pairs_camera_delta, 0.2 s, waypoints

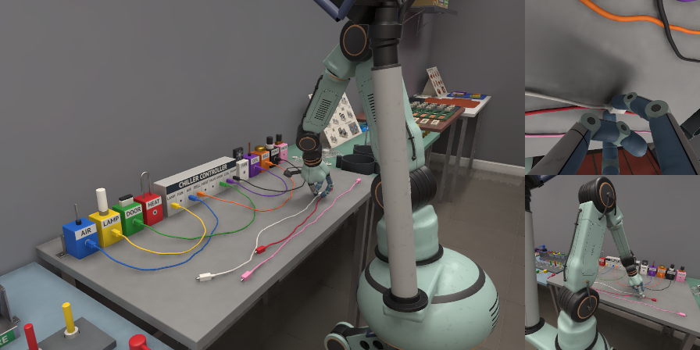R 196 66 1343, 22 73 64, 51 -65 57, 19, tips 0 29 102, 11 1 143, -12 2 144. Base. Camera 1354, 1 -94 -34

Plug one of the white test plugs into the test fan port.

position x=-6 y=-21 z=-4 rotation rx=+0.1 ry=+0.2 rz=+0.1 grip=-3 thumb thumb_x=+0 thumb_y=+0 thumb_z=+1 index index_x=-20 index_y=-1 index_z=-11 middle middle_x=+21 middle_y=-2 middle_z=-11 | base forward=+0 left=+0 turn_left=+0.0
